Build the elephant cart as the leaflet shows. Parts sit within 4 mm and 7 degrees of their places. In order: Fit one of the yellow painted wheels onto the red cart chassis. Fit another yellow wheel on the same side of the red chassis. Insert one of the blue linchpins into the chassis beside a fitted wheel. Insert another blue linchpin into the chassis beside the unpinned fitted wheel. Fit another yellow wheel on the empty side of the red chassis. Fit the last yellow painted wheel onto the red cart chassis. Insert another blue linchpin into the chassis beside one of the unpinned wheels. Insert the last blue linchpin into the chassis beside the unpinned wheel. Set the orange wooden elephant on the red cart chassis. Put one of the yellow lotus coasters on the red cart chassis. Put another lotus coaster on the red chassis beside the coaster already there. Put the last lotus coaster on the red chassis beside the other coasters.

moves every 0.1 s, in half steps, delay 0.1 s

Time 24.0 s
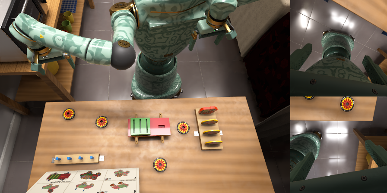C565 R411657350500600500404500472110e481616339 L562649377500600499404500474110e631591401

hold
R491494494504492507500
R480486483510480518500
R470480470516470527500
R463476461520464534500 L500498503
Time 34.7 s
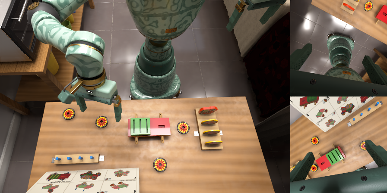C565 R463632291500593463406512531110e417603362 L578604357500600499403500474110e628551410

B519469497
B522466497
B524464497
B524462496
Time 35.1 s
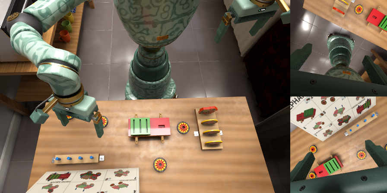C565 R452632280499593463406512532110e408603353 L566604346500600499403500475110e619551400

B524461496
B524462496
B524463497
B521467497
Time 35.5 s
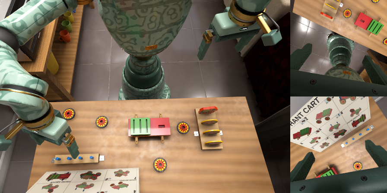C565 R434632264499593464406512533110e390603336 L550604328500600499403500476110e602551380

B519471497
B515476498
B512481498
B508487499
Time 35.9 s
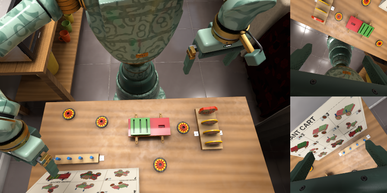C565 R424632255499593464407512534110e380603328 L540604318500600499403500477110e593551370

B504493499
hold
hold
hold
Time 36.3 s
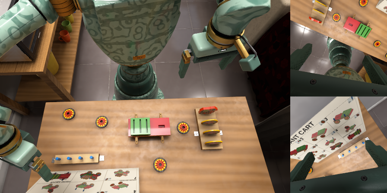C565 R422632254499593464407512534110e378603326 L539604317500600499403500477110e591551368

hold
R499504501501500499474 L499502499500502500460
R503520517508504497500 L493514496497510500460
R507540533518510496500 L489528492494520500460
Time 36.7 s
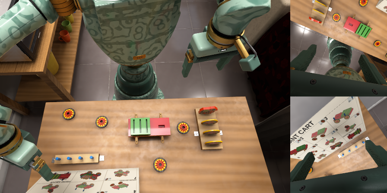C565 R423634255499594466407512535084e378604327 L538605316500600499402500480070e591552367

R509560545525512494500 L484540487493528499460
R510572552530514490500 L479548485490534499460
R512576557531516489500 L477550483489536500460
R512576559532516487500 L477552483490536501500
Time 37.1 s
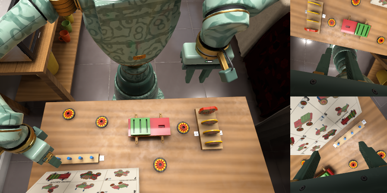C565 R425649266503599486412509547084e377607328 L534615313500600492400500504000e592559362

R513576558532516487500 L479552485490536501500
R513574555531514486500 L477552483490536501500
R514572557530514484500 L477552483492536503500
R514572557531514483500 L476552485490536504500
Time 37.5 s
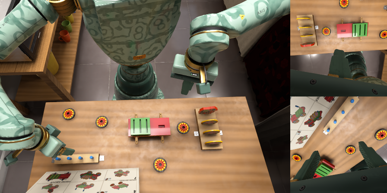C565 R429666279514599509420506559084e376612331 L529627309495599486405500532000e593570356

R514574557530516482500 L476552485490536504500
R516572555527514482500 L476550485490534504500
R514572557528514480500 L476552485492534506500
R516572555530514479500 L476552485492536506500
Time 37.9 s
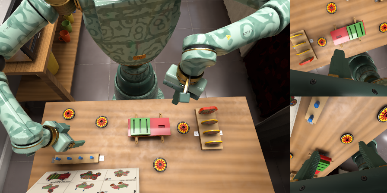C565 R432680289528593525426504568084e375617333 L524637306489598482416500554000e593579353

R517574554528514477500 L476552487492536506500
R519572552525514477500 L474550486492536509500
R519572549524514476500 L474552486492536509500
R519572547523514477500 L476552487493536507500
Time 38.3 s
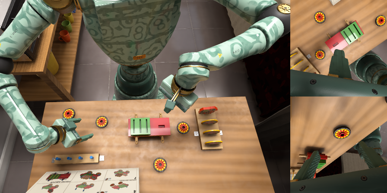C565 R436699302549577541436501577084e376628338 L517650302477595481436500577000e593595350

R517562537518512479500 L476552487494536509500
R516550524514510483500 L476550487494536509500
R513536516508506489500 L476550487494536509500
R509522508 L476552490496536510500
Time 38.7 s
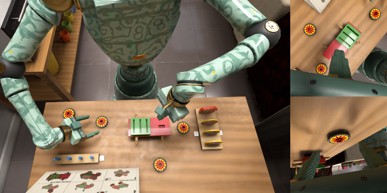C565 R440711308562565544442500581084e380637340 L512662299467593486460500592000e590607349

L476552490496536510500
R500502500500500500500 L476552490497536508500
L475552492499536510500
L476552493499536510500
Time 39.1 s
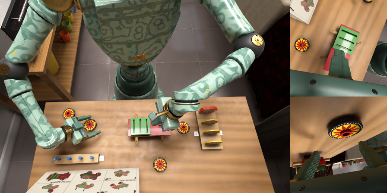C565 R440712308562564544442500581084e381638340 L506674297457590495487499599000e584619348

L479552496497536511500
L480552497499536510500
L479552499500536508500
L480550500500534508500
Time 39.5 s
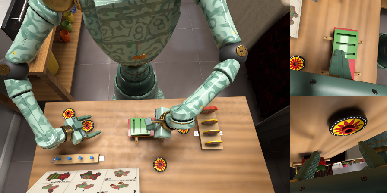C565 R440712308562564544442500581084e381638340 L501686296451587508515499599000e575628347

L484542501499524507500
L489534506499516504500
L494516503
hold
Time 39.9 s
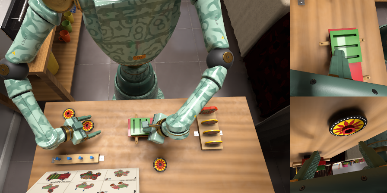C565 R440712308562564544442500581084e381638340 L499693296449585515528500596000e569632347

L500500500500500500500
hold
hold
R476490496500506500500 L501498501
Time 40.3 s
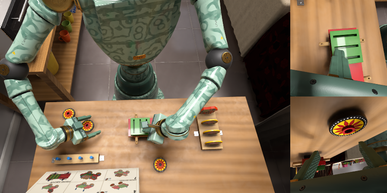C565 R440712308562564544442500581084e381638340 L499693296449585515528500596000e568632347

R449480489500512500500
R431474485500514500500
R422478485500516500500
R436500487500516500500
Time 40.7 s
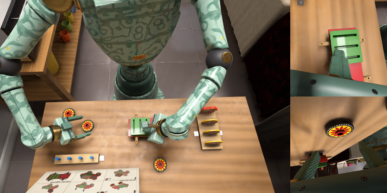C565 R426707305567564537451500587084e374632343 L499693296449585515528500596000e568632347

R462522493500514500500
R487528499
R501520501500502500500
R503510503
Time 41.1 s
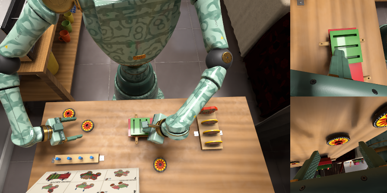C565 R421712304569564533456500590084e374634344 L499693296449585515528500596000e568632347

hold
R501500501
hold
hold
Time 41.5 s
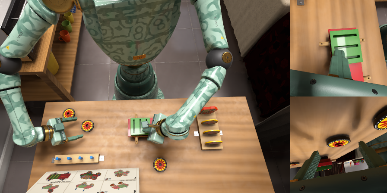C565 R421713305569564533456500590084e375635344 L499693296449585515528500596000e568632347

hold
R513508507503500494500 L494512503
R524516513506500491496 L490526504
R528520514506502489500e523536506 L490530504
R528520514506500489500e527542510 L493526504
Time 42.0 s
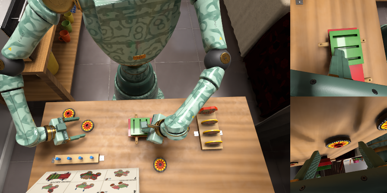C565 R425715306572560535456500590080e378639345 L498697297449585515528500596000e565635347

R526520514506500489500e527538507 L496520504
R523516511504500490500e525530506 L497516503
R513508507e516518504 L500514500
R506502503 L500516500
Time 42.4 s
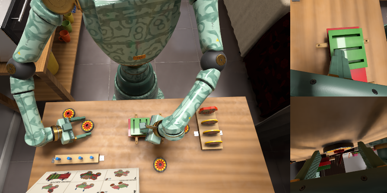C565 R430719309577553537457500590080e383646346 L497700297449585515528500596000e564636348

hold
hold
hold
R499500499500500500460
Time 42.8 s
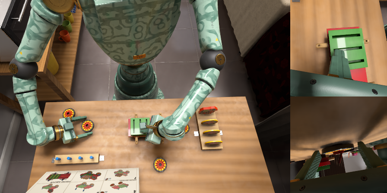C565 R431719309576553537457500590080e383646346 L497700297449584515528500596000e564636348

R499500499500500500460
R500500497500500500460
R500500497500500500490
R501500499500500500490
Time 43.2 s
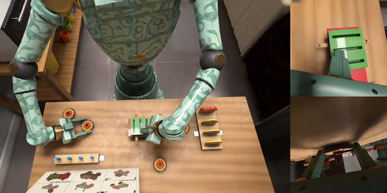C565 R430719309576553536457500590063e383646346 L497700297449584515528500596000e564636348

R500500500501500499490
hold
R500500497
hold
hold
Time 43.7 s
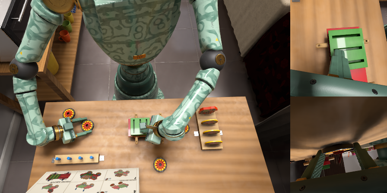C565 R430719309577553537457500590063e383646346 L497700297449584515528500596000e564636348

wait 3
R500502497
hold
hold
R500482497499498504500
R501460499496494510500
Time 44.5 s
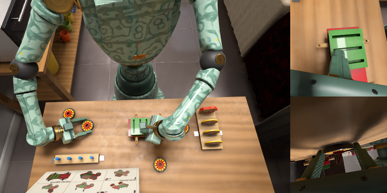C565 R431718309576554537456500590063e382645346 L497700297449584515528500596000e564636348

R506446503492486517500
R513440507487482521500
R525440508486478523500
R538446513486478523500
